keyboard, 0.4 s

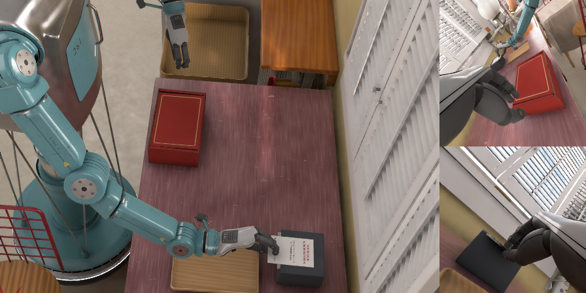R 211 1374 688, 82 57 -7, 57 -82 -5, 2, tips 15 38 125, 21 55 126, 4 56 125. L -41 1299 1241, 6 98 -17, -35 18 92, 24, tips 15 -27 124, 21 -66 125, 4 -66 125. Base. Camera 2224, 5 81 59, 100 -6 0

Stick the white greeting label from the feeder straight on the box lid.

R> x2 thumb 1 2 -1 index 0 -4 -1 middle 0 -2 -2
